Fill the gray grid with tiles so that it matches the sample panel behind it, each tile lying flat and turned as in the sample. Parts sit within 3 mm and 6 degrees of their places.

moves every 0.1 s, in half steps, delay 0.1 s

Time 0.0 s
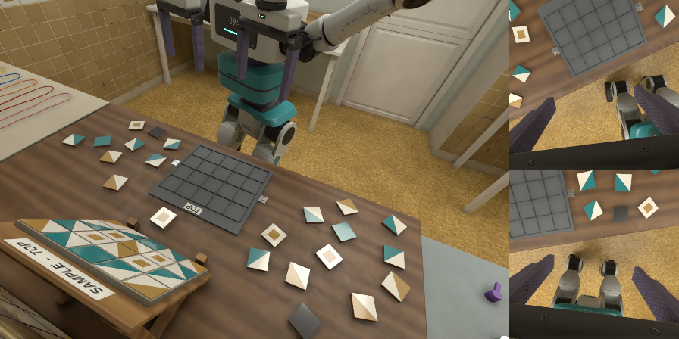C545 R458569429500600500427500568128e413519486 L514566390500600500427500568128e588505401

hold
B500500504
B500500515
B500500529
R502500498 B500500543
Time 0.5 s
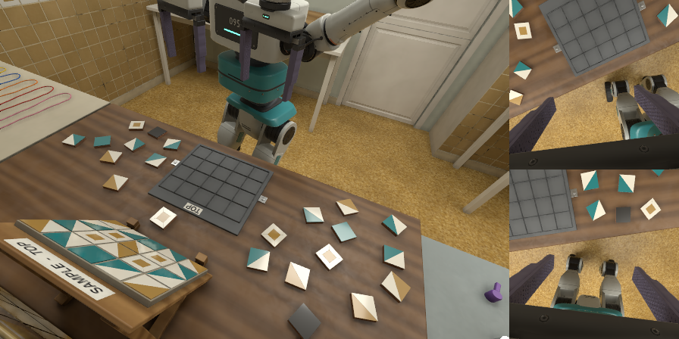C545 R460569427500600500425500566128e413519484 L517566390500600500425500566128e589505403

L502500500 B500500554
L504500501 B500500562
B500500568
B500500570
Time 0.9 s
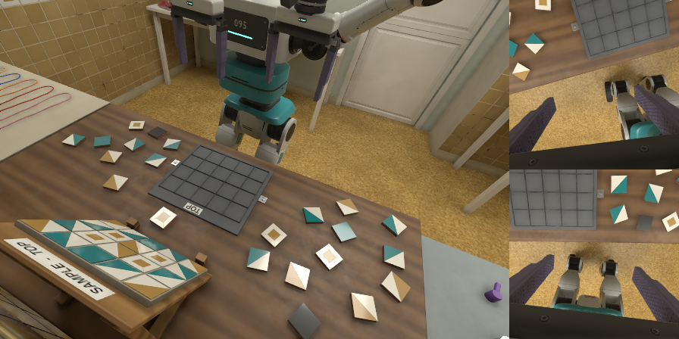C545 R474569418500600500414500552128e417519468 L536566392500600500414500552128e604505416

B500500569
B500500566
B500500559
B500500549
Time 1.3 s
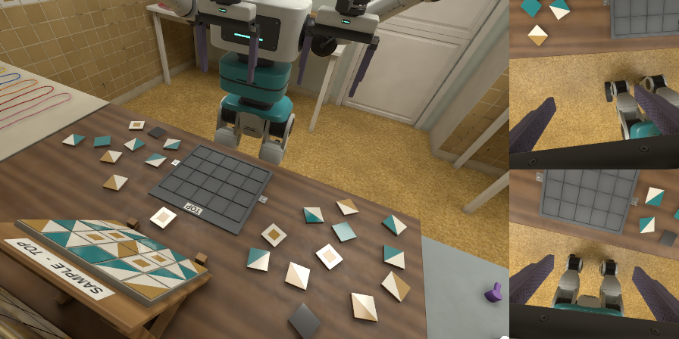C545 R492569411500600500405500533128e426519447 L559566399500600500405500533128e621506436

L498500500 B500500536
B500500523
B501500509
R498500500 L498500498 B509500494
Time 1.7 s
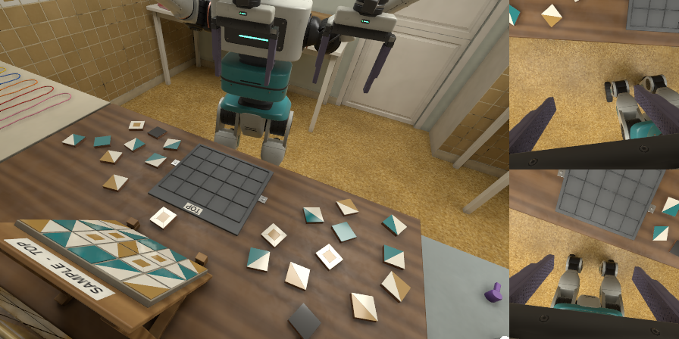C545 R501569409500600500403500523128e433519437 L569566403500600500403500523128e628505449

B522500481
B537499470
L497502493 B548498463
R496502497 B554498459
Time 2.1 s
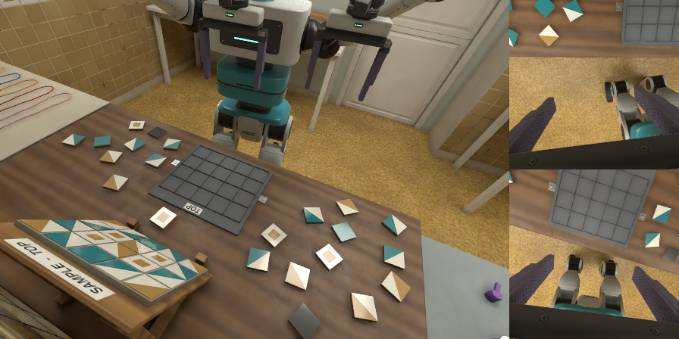C545 R492569399500600500405500530128e428519432 L559566389500600500405500530128e622505435

L496500499 B553498459
B546498463
B535499472
L503498505 B520500484
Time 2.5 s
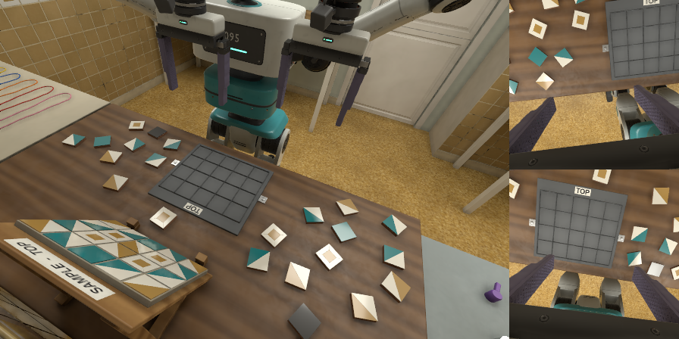C545 R473569381500600500409500541128e413519422 L538566362500600500409500541128e606505400

hold
L505498505
R504498503
hold
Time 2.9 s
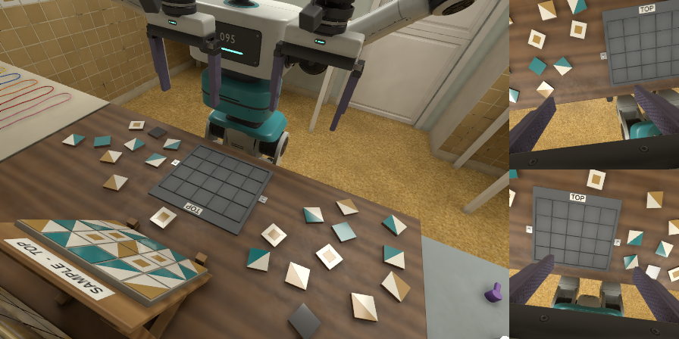C545 R471569379500600500409500542128e410519420 L536566360500600500410500543128e602505393

hold
hold
hold
hold
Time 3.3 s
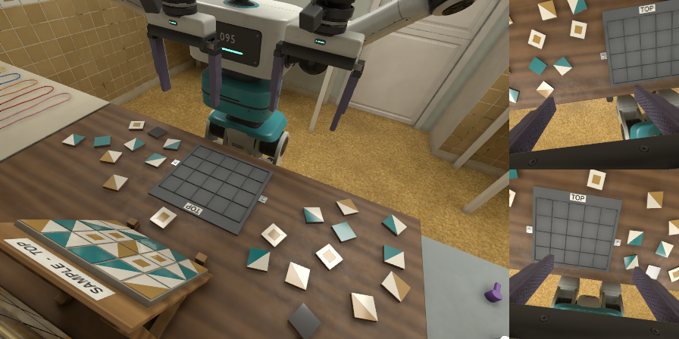C545 R471569379500600500409500542128e410519420 L535566360500600500409500543128e602505393

L503500496500498500500
L510496491498496500500
L519494485496492501500e510502512
L526492478495488503500e515504517
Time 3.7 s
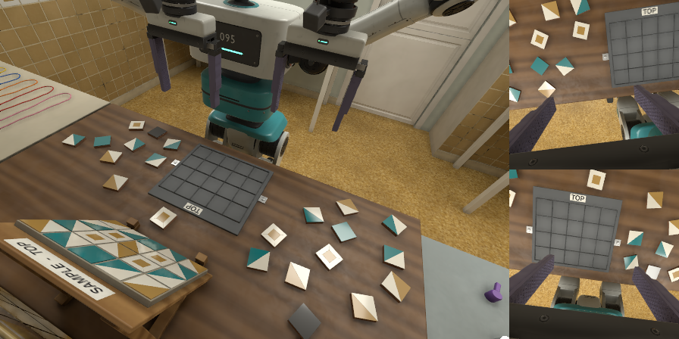C545 R471569379500600500409500542128e410519420 L537565358500600499409500540128e603505393

L535490472493486503500e519506519
L544490467491482503500e521510522
L553488464491478503500e524512526
L563488462491476503500e526514529
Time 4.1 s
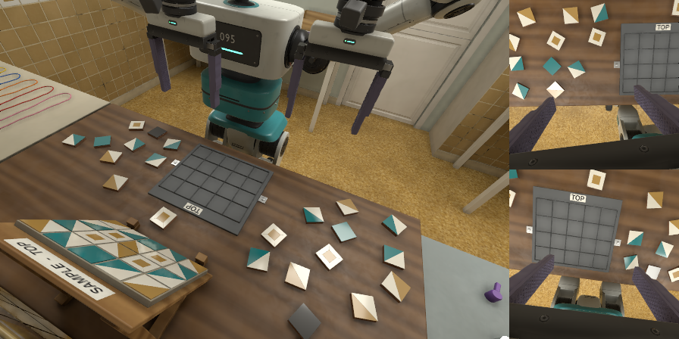C545 R471569379500600500409500542128e410519420 L545563352497600494404499528128e607507397

L571490464491474505500e529518529
L577494463491472505500e531524530
L585498464493470505500e529528529
L589504467495468505500e531534530
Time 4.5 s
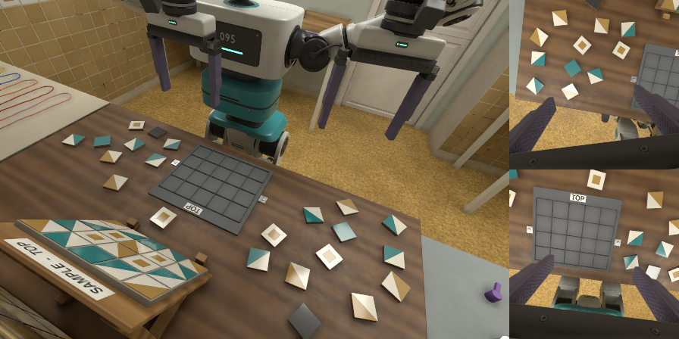C545 R471569379500600500409500542128e410519420 L561561343495599487400496508128e614512404

L592512471495468505500e530536527
L594520475497470506500e530540525
L592528481499470506500e527544521
L588536483501472506500e526550517
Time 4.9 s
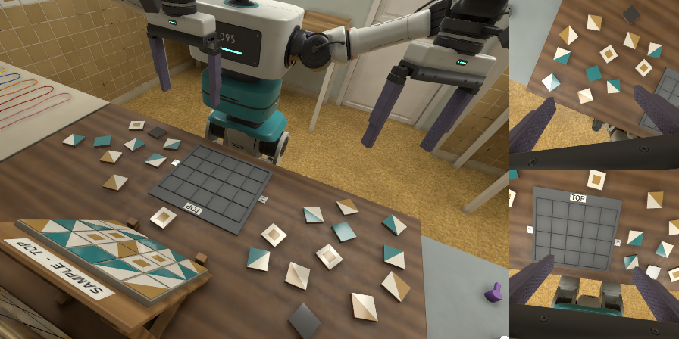C545 R471569379500600500409500542128e410519420 L582565337492598483402490485128e621521409

L584544486503474505500e521550508
L577552489506474503500e517548505
L569558489506476503500e514548500
L558560492506480501500e511548494
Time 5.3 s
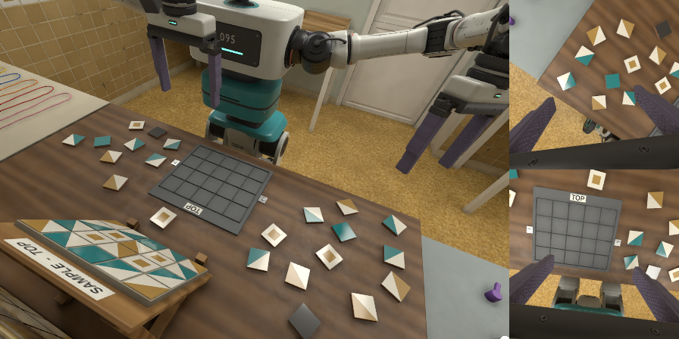C545 R471569379500600500409500542128e410519420 L599575333490598484408485465128e626532412

L550560492508484499500e508546489
L542558491508486499500e505544485
L534558492508486499500e503540484
L528554493509488497500e501534484
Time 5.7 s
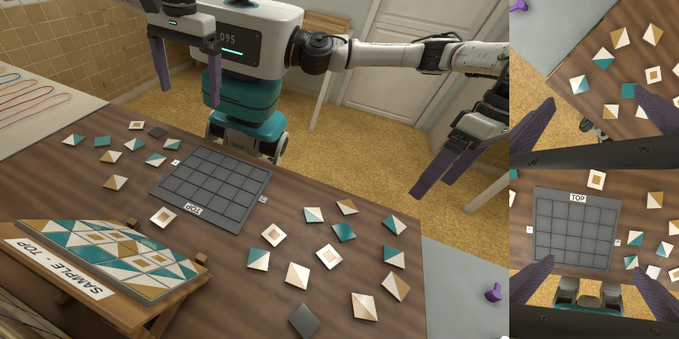C545 R471569379500600500409500542128e410519420 L610588331491599489413486453128e628543410

L524548492509492495500e498530477
L520542491509494495500e496526475
L516536491507494495500e497520483
L514530492505496495500e497514483
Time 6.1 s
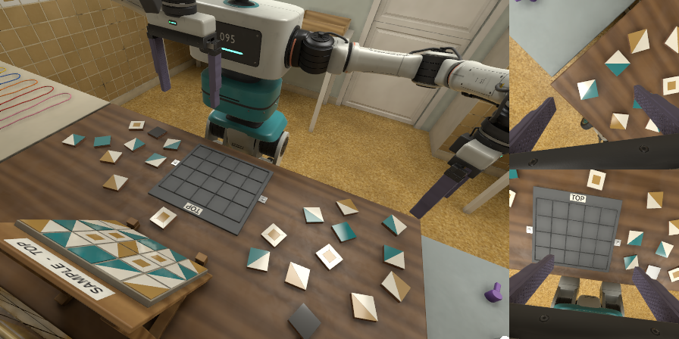C545 R471569379500600500409500542128e410519420 L615599329494600495416492447128e628550405

L511526494505496495500e497512483
L511520494505496493500e496510485
L509516493503498494500e498508487
L507512495503498496500e498506489
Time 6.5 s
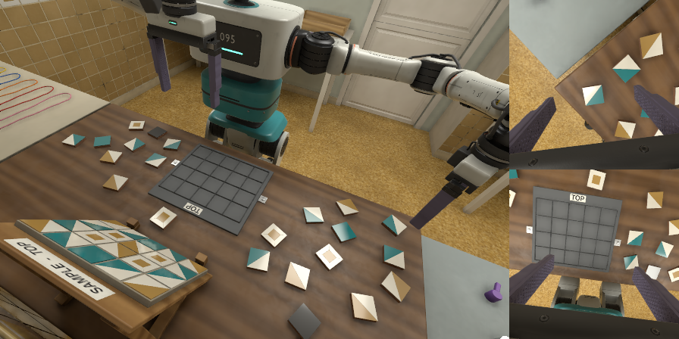C545 R471569379500600500409500542128e410519420 L617604328498600499417498444128e627552402

L505508497e499504492
L502504498500500498500e501502496
hold
L500500500
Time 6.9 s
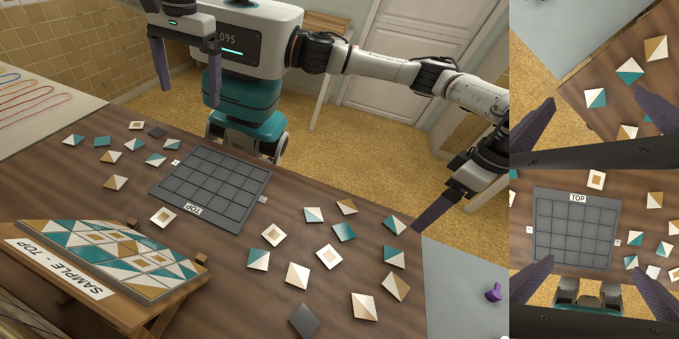C545 R471569379500600500409500542128e410519420 L618606327500600500417500444128e626553400

hold
hold
L494514509500500500460
L486532520500500500460
L480558531500500500460
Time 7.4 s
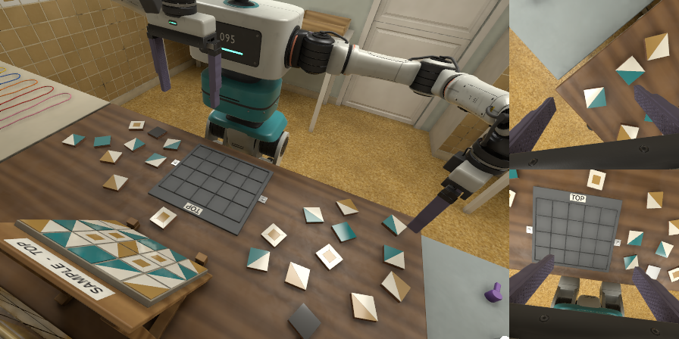C545 R471569379500600500409500542128e410519420 L617608328500600500417500444128e627553401

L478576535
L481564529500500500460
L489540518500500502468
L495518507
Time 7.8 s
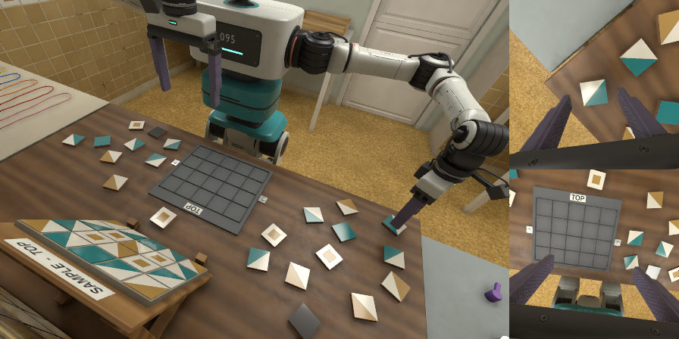C545 R471569379500600500409500542128e410519420 L613622335501600500417500444065e629553408

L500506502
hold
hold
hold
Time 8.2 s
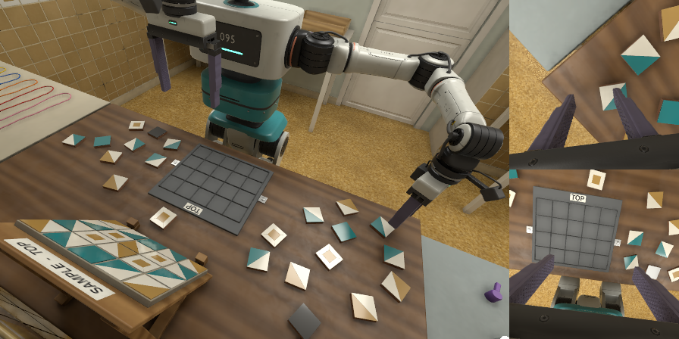C545 R471569379500600500409500542128e410519420 L613623336500600500417500444062e629553409

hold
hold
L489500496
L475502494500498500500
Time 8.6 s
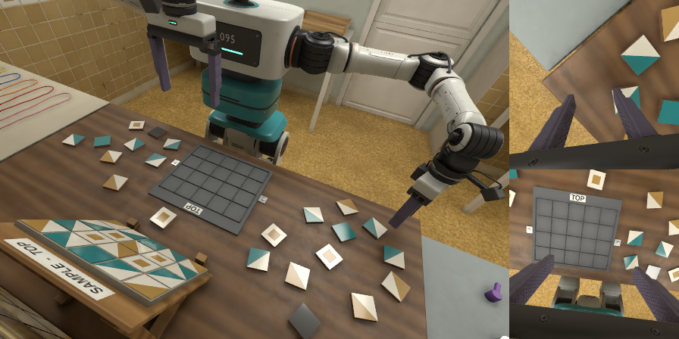C545 R471569379500600500409500542128e410519420 L613623336500600500418499443062e629553409

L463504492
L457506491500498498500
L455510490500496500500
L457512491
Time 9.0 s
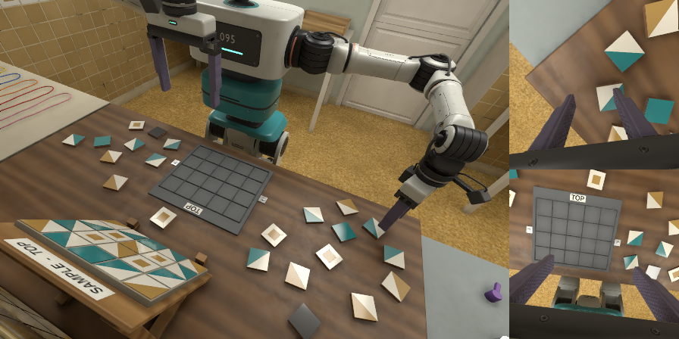C545 R471569379500600500409500542128e410519420 L604625334500600500418500442062e628553406

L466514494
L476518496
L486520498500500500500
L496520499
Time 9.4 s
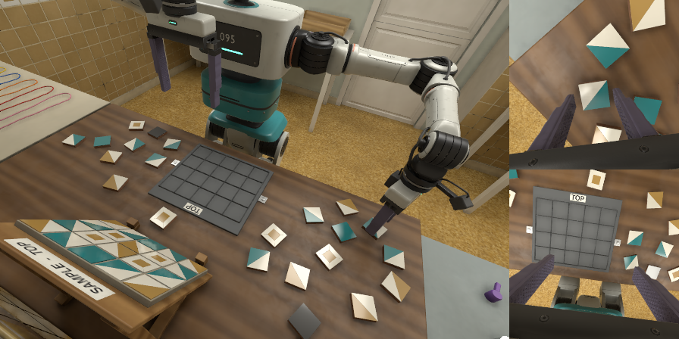C545 R471569379500600500409500542128e410519420 L598628332500600500419500441062e627553402

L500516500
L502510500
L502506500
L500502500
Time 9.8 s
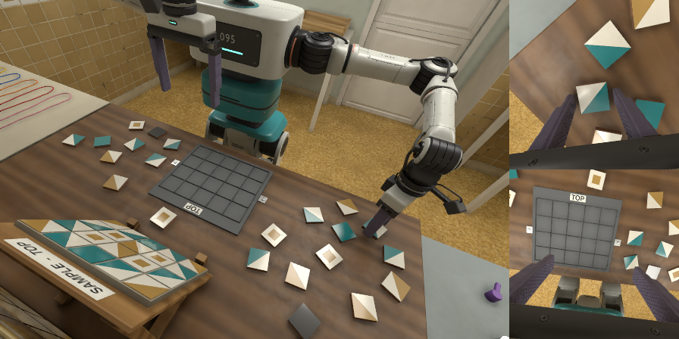C545 R471569379500600500409500542128e410519420 L597631332500600500419500441062e627553401

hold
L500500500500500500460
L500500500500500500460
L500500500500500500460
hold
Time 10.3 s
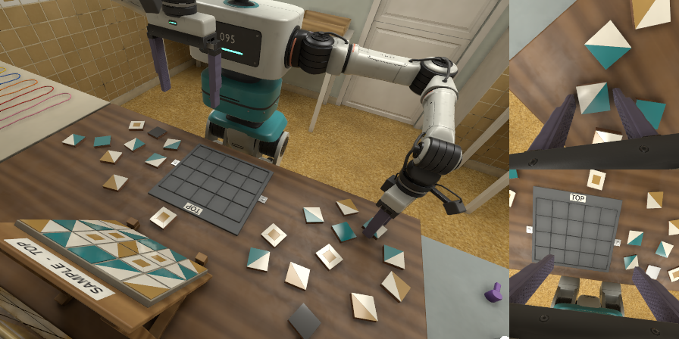C545 R471569379500600500409500542128e410519420 L597631332500600500419500441056e627553401

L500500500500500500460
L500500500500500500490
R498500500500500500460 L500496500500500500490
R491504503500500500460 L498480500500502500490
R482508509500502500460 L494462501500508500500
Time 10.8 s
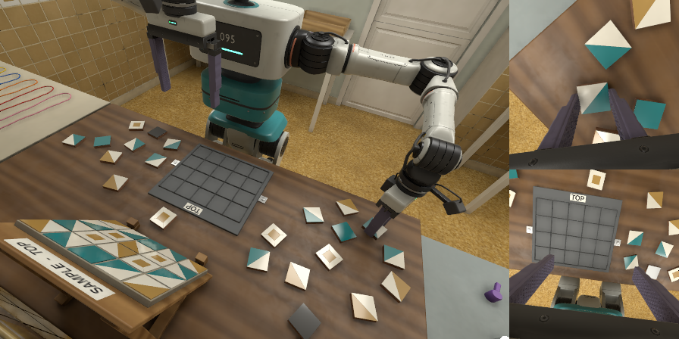C545 R470569379500600500409500542128e410519420 L597631332500600500419500441047e627553401

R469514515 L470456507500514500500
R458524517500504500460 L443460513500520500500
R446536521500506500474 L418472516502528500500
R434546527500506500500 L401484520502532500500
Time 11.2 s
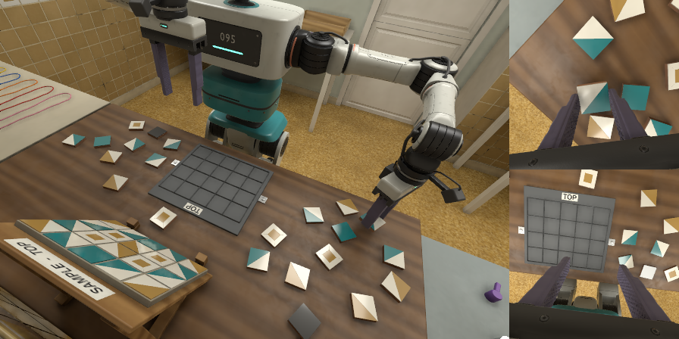C545 R464572382500600500410500544069e403522423 L591622334500600499413500450047e626553401

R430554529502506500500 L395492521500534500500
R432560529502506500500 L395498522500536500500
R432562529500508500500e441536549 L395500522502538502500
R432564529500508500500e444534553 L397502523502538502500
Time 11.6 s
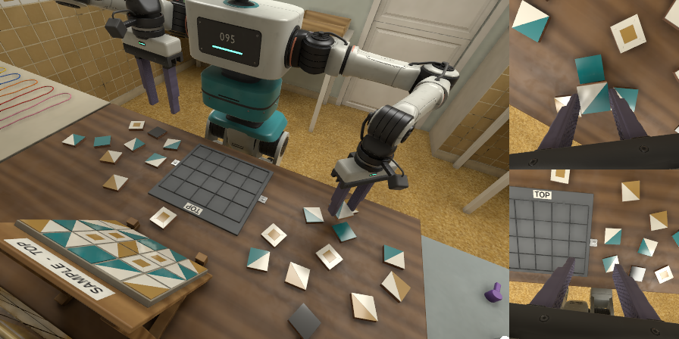C545 R449584388500600500413500549062e389530432 L568620339501600499403501474047e622554391

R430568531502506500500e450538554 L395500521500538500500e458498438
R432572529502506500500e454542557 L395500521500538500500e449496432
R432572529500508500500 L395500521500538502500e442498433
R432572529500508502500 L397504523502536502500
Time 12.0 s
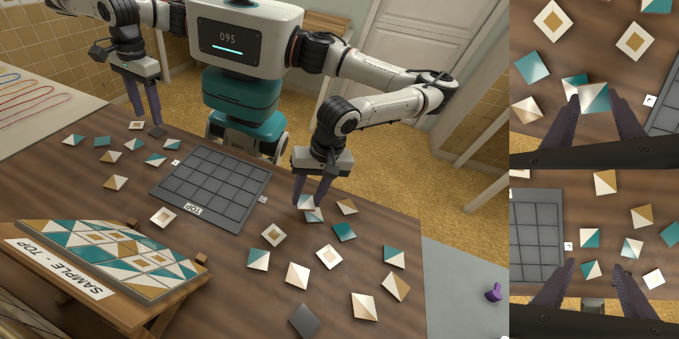C545 R434600395501600500415501553062e378538445 L545620344501600499400501504047e612554377

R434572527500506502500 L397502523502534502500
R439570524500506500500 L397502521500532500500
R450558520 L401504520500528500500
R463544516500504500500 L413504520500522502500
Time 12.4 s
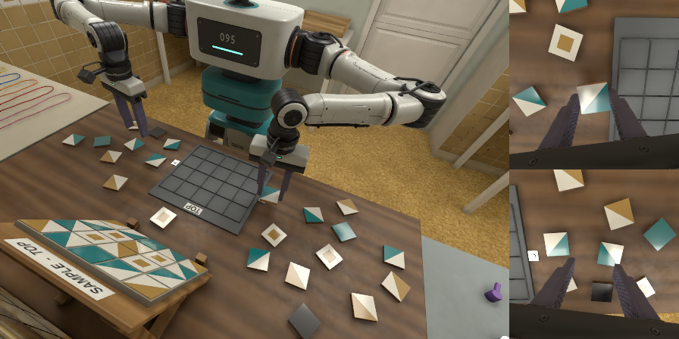C545 R420616401501600500418501558062e370548459 L522621349501600500405501530047e595555363

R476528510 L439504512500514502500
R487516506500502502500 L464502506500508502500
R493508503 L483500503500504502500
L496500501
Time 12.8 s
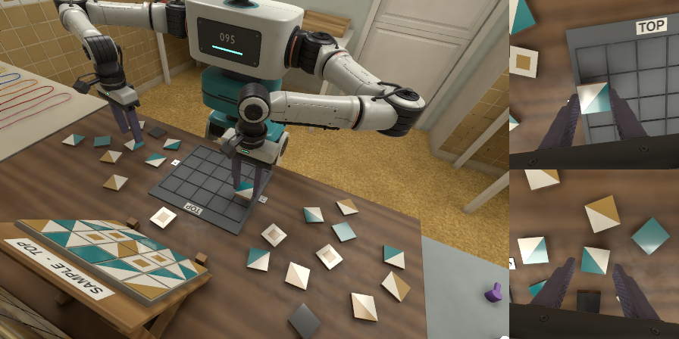C545 R414623404501600500420501559062e369551464 L508622352501600500409500542047e582556356

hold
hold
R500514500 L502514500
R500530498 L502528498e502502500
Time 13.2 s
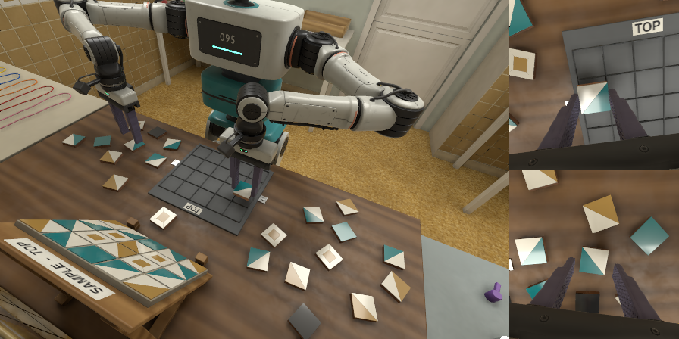C545 R413623404500600500420500560062e369551465 L507622353500600500410500543047e582556356

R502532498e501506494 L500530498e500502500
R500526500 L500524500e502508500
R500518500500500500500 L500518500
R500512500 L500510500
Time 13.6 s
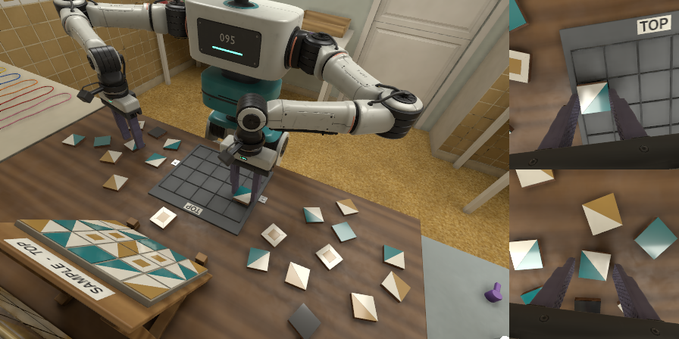C545 R413630404500600500420500560062e369553464 L507628353500600500409500542047e582557356

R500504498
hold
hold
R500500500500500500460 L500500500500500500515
